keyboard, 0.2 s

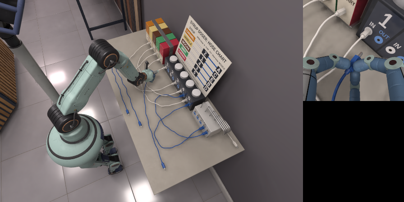R 17 1017 815, 50 58 64, 72 14 -68, 10, tips 0 -15 133, 8 4 129, -11 10 134. Base. Camera 1086, 0 87 49, 100 1 0

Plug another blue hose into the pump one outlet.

> d27 f3 w10 i4 e4 j2 x10
